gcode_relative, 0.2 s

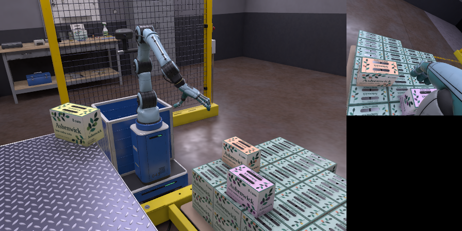R 760 52 914, -9 -1 -100, 55 83 -6, 114, tips 18 -37 129, 25 149 130, 5 149 131, -15 150 127, -35 145 104. Camera 2004 -750 1485, -81 44 -38, 49 87 -4

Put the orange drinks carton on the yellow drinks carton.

G91 G1 X7.6 Y30.9 Z-19.1 A-0.2 B0.4 C8.0 S114.2
